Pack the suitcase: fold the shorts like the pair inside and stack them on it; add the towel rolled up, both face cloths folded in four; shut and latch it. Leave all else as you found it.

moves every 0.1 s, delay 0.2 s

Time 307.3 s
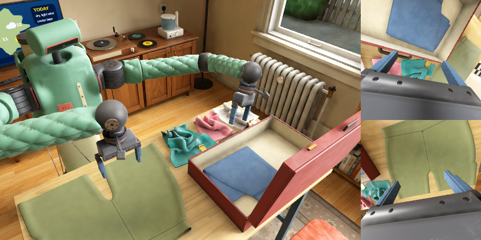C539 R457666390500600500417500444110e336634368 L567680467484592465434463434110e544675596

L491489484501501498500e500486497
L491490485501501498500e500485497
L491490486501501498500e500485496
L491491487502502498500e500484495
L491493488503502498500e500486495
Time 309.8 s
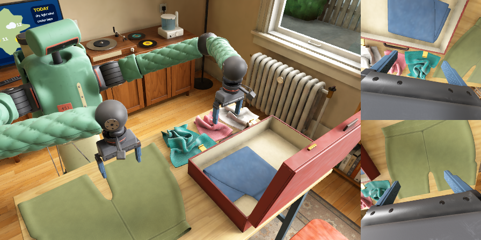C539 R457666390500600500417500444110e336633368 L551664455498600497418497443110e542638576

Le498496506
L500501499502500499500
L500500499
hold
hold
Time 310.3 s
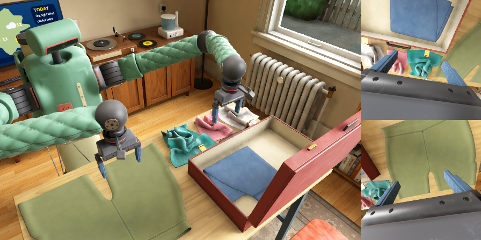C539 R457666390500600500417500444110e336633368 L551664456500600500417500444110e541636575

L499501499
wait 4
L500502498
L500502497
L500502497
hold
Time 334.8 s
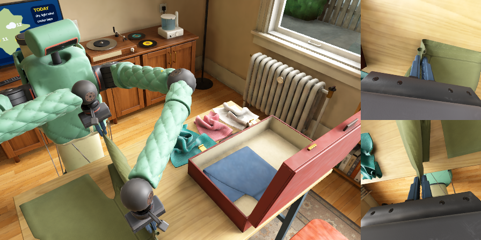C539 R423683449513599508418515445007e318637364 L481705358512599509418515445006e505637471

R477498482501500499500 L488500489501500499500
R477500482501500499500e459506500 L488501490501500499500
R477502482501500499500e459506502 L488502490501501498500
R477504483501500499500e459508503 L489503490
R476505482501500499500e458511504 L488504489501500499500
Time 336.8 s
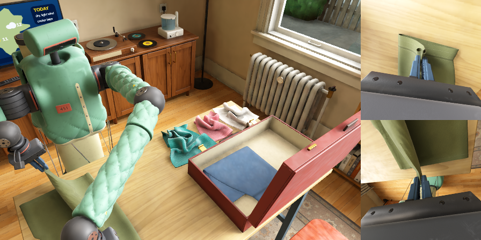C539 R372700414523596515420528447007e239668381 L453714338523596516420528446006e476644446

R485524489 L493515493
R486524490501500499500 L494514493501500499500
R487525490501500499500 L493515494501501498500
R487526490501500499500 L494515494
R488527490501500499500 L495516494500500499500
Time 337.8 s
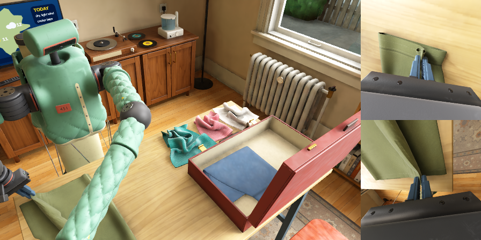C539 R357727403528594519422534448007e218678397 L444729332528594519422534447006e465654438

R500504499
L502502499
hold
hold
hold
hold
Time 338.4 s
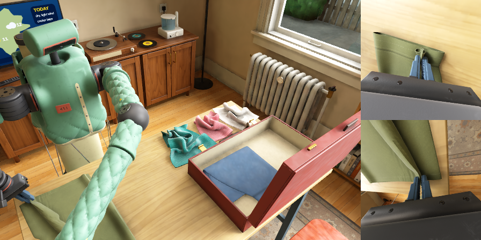C539 R355730402529594519422535447007e217678398 L444730331529594519422535447006e464655438

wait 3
R501500500500500501505 L501502499500500500506
R501501499
R500501499501500501529 L500502498500500501527
R499500498 L499502497
R498499497500500501519 L498501497500501500518
R497498497499500502500 L496499497499501501500
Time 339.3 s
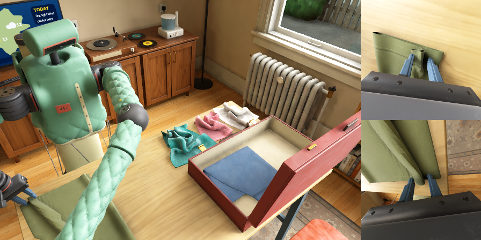C539 R355730402528594519422534448036e217678398 L443730331528594519422534447035e463656437

R496494497498501503504 L494496497498500503505
R495482495497500505500 L492484499497500506500
R494470494495500507504 L489470501495500508504
R496465496494500508500e503488497 L489464504494500508500e517470514
R497466497495500508500 L489466507495500508500e516470515
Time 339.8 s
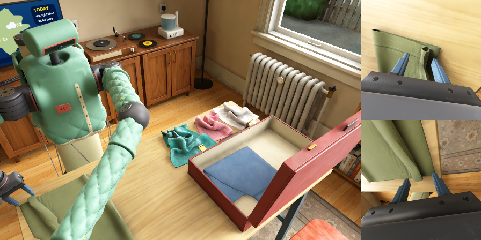C539 R352721400521597514420526446060e217677397 L439722330521597515420526446060e467652440

R498470497497500506500 L492471509497500506500
R500477497498500504500 L493477511498500504500
R502478497499500503500 L495478514499500503500
R503479497499500503504 L497478517499500503503
R504480497498500503500 L499480519499499503500e516476518
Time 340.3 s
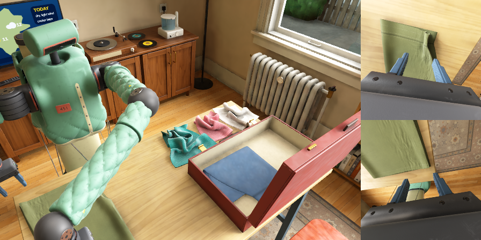C539 R350705398512599508418515445060e223672393 L434706336512599508418515445060e475641447

R505479496498500503505 L500480522499500502505e516474520
R505480496499500502500 L500480524499500502500e518477521
R505482495499500502500 L501481526499500503500e521479523
R507483495498500502500 L503483529499500503500e522479525
R508484495498500503500 L505484531499500503500
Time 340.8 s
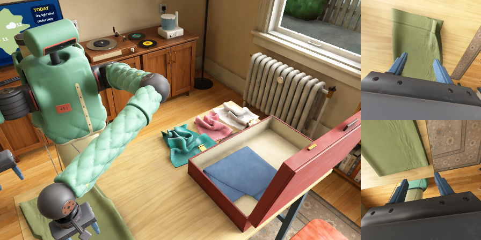C539 R352694396508600506417510445065e228668388 L433694349508600505417510445065e486631457

R509485495499500503503e506489496 L506485534499500503500
R510486494499500502500e507488497 L507487536499500502503
R511488494498500502500e509492495 L508488539499500502500
R511490495498500503500 L509489541499500503504
R513492495499500503500 L511492543499500503500
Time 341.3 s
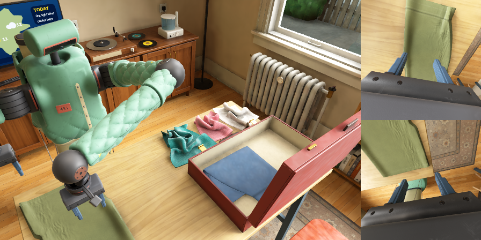C539 R356685394504600503417504445068e236663383 L436685368504600502417505445068e500624473

R514493494499500502500 L512494544499500503500e526488540
R512496496499500502503 L511496537
R508498497 L508498527
R505500497 L504500514500500501500
L502502503
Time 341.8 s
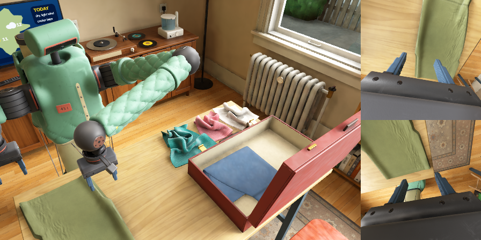C539 R362681392500600501417500445071e244660378 L441681389501600500417501445069e514621490

hold
hold
hold
hold
hold
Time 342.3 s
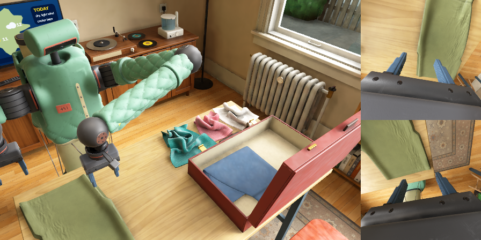C539 R362681391500600501417500445071e244660378 L441681390500600500417500445069e515621491

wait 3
R503502501 L503502500
hold
R502501500 L502502500
L501502500
hold
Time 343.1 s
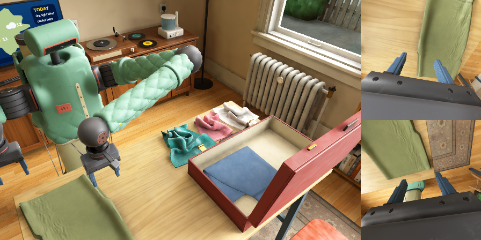C539 R363681392500600501417500445071e245660378 L442682390500600500417500445069e515621491

R502501499
R504502497499503500500 L501502500500503500500
R507502495499507500500 L501502501500507500500
R510503492500512500500 L500503501500512500500
R512504489500515500497 L500504501501516501500
R512505488500517500500e503495499 L499506501501517501500e501501501
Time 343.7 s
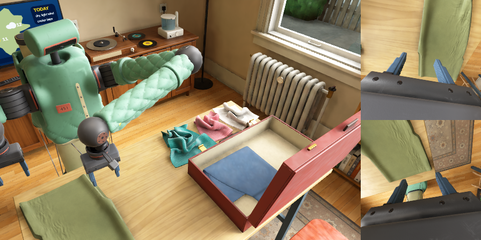C539 R365682389500600500411500454071e247660377 L442682391500600500411500454069e515623491

R513507488500517500500e504496499 L499507501500517500500
R512507489500517500500e503497499 L499508502500517500500
R512509490500517500500 L499509502500517500500
R512510490499516500500 L499510501500516500500
R512511489499517500500 L498512501500517500497
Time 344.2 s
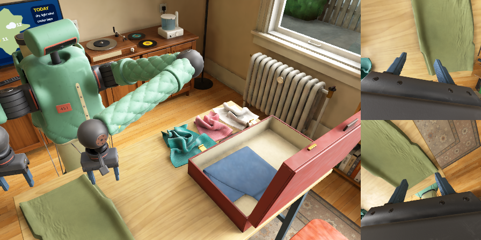C539 R371685383500600500401500484068e251659374 L440685392500600500401500484069e517627490

R511512490500517500500 L498513501500517501497
R511514491500517500500 L498513502500517501500
R511515490500517500500 L498515502500517500500e501503500
R510515490500517500500e500500500 L498516501500517500500
R510515491499516500500e500499500 L498515501500516500500
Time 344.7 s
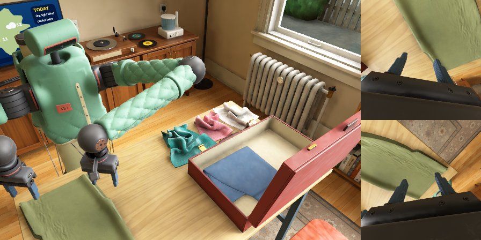C539 R376691378499600500401499517068e255661372 L439691393500600500401500517066e518632489

R510516491499516500500e500499500 L498516502500516500500
R510517491500517500500e502503499 L499518502500517500500
R510518491500517500497e501503499 L498518501500517501500
R510518491499516500500 L498518501500517501500
R510518492499516500500 L498519502500516500500
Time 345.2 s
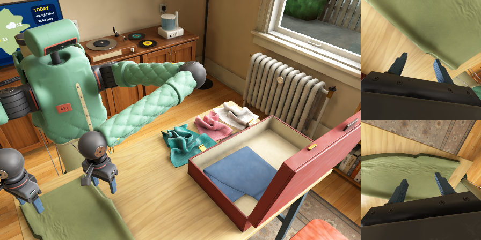C539 R381700373499600500412499548068e259662370 L437700394500600500412500547066e520638487

R509520492500516499500 L498520502500515500500
R509522492500515499500 L497522502500515500500
R508525492500513500500 L497526501500513500500
R509529492500512500500 L497530501500512500500e500509496
R509535493500512500500 L496535502500512500500e500513495
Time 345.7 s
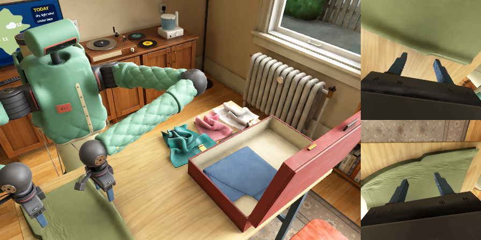C539 R385711368500600500429500570065e262665369 L435711395500600500429500570066e521646485

R508536493499511500500 L497536501500511500500e500514495
R506531495500509500500 L497531501500509501500e500512496
R504522496500506500500 L498522501500506501500e500507498
R502512498500503500500 L500513501500503500500
hold
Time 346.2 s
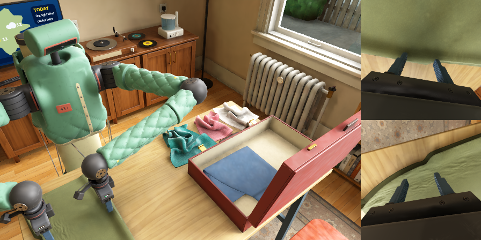C539 R388727365500600500443500582065e265671367 L433727395500600501443499582066e521654483

R502501500 L501501499500500500497
L501501499500500500509
hold
hold
hold
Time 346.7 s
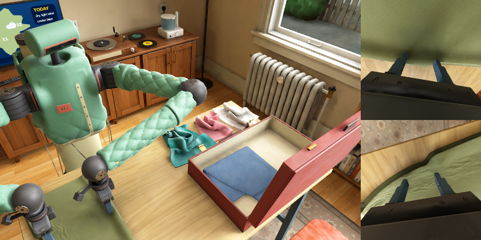C539 R389728365500600500444500583065e265671367 L433728395500600501444500583065e521655482

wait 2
R501502500 L501503500
R501504499 L501504500
R501505499 L501505500
R501505500 L501505500
R501505500 L501505500
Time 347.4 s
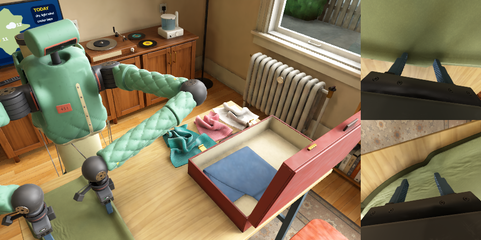C539 R389729365500600500444500583065e265672367 L433729396500600501444500583065e521655482

R501505500 L501505500
R501505500 L501505499
R501505500 L501505499
R501505499 L501505500
R501505499 L501505500
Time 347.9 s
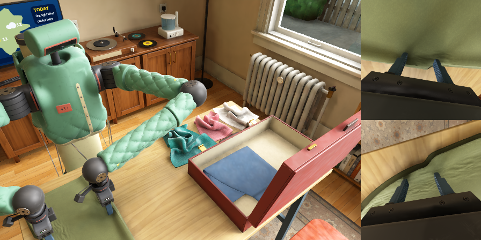C539 R389730365500600500444500583065e265673367 L433730395500600501444500583065e521657482

R501505500 L502506500
R501505500 L502506500
R501505500 L501505500
R501505500 L501505499
R501505499 L501506499
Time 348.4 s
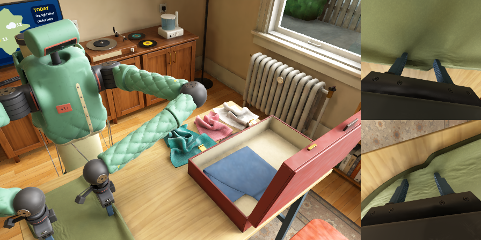C539 R389732365500600500444500583065e265673367 L433732396500600500444500583065e521658482

R502505499
R502505500500500500490 L501505500500500501490
R501505500500500500490 L501506500500500501490
R501505499500500500490 L501506500500500500490
R501505499
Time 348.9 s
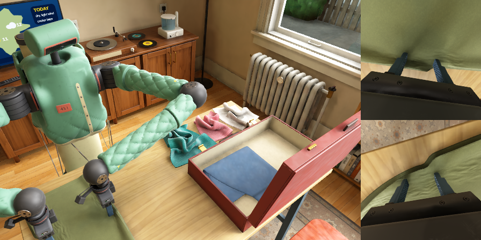C539 R389733365500600500444500583055e265674367 L433733396500600500444500583056e521658482

R501505499500500500494 L501505500501500500493
hold
L501506499
L501506500500500501500
L501505500
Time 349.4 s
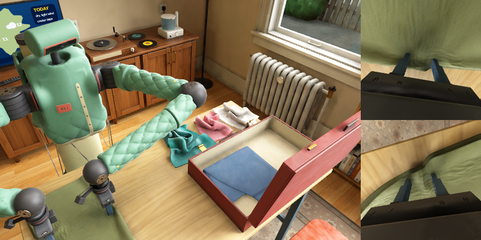C539 R389733365500600500444500583050e265674367 L433733395500600500444500583049e521658481

hold
R501504500500500501490 L501506500500500500492
R501504500500500501490
R501505499500500500490 L501505500
hold
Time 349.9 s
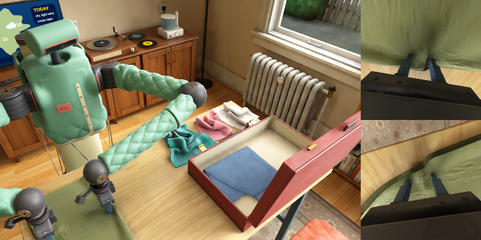C539 R389733365500600500444500583050e265674367 L433733395500600500444500583042e521658482

R501505500500500500493
R501505500500500500503
R501504500500500501494 L501506500501500500492
R501505500500500501490
R501505500500500500490
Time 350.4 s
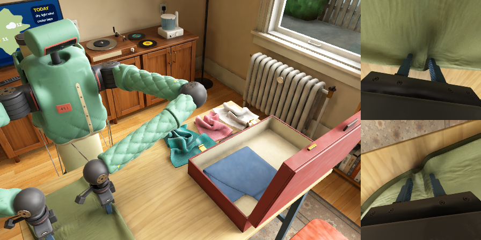C539 R389733365500600500444500583043e265674367 L433733395500600500444500583042e521658482

L501505500
R501505499500500500503
hold
R501505500500500500490 L501506500500500501493
R501505500500500501490
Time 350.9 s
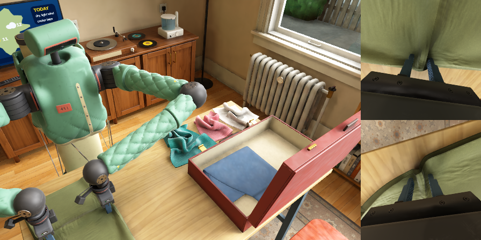C539 R389733365500600500444500583037e265674367 L433733395500600500444500583034e521658482

R501505500500500501490
R501505499
R501505499500500500492 L501506500500500500490
L501505500500500500490
R501505500
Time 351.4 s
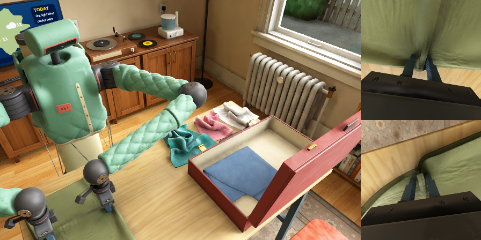C539 R389733365500600499444500583020e265674367 L433732395500600500444500583020e521658482

hold
R501505500500500500492 L502506500501500500493
hold
hold
L501506500
R501505500500500501493 L501506500500500500493
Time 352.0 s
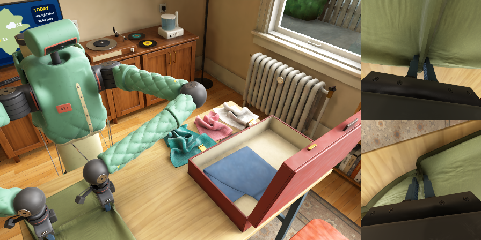C539 R389733365500600499444501583014e265674367 L433732395500600500444500583014e521658482

R500504500500500501493
R500505500 L502506500
hold
R501505500501500500495 L502505500500500501495
hold
L501506500
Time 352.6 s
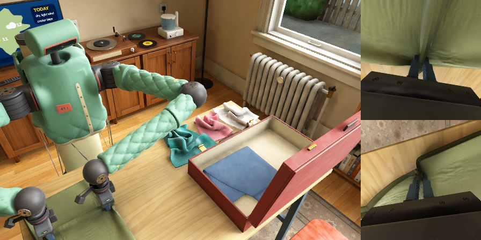C539 R389732365500600499444501583011e265674367 L433732395500600500444500583011e521658482

hold
hold
hold
R501499500 L501499501
R501490500 L501491500
R501480500 L502481500
